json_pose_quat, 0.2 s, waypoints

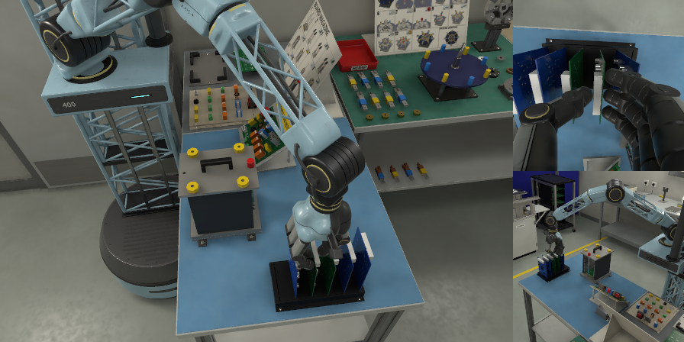R 691 542 171, 1 -4 -100, -3 -100 4, 14, tips 0 -20 176, 30 17 178, 0 17 178, -30 17 178. Base. Camera 1102 378 928, -66 7 -75, 14 99 -4
{"arm": {"position": [0.691, 0.542, 0.171], "rotation": [0.019, 1.000, -0.016, 0.003], "gripper": 0.014, "thumb": [0.000, -0.020, 0.176], "index": [0.030, 0.017, 0.178], "middle": [0.000, 0.017, 0.178], "ring": [-0.030, 0.017, 0.178]}, "base": [0.000, 0.000, 0.000]}

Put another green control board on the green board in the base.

{"arm": {"position": [0.691, 0.541, 0.169], "gripper": 0.007, "thumb": [0.000, -0.015, 0.176], "index": [0.030, 0.012, 0.178], "middle": [0.000, 0.012, 0.178], "ring": [-0.030, 0.013, 0.178]}}
